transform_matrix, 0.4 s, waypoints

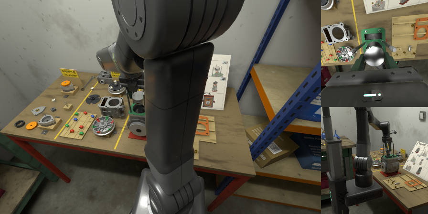R 391 182 1068, 13 -1 -99, -2 -100 1, 59. Base. Head 9 46. Camera -90 13 1517, 69 10 -72, 15 -99 0
matrix: 0.991 -0.016 0.133 0.391 -0.015 -1.000 -0.007 0.182 0.134 0.005 -0.991 1.068; gripper: 0.059
base: 0.000 0.000 0.000
head: 0.151 0.800

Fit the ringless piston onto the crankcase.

matrix: 0.990 -0.021 0.136 0.391 -0.020 -1.000 -0.007 0.182 0.136 0.004 -0.991 1.062; gripper: 0.055
head: 0.148 0.798
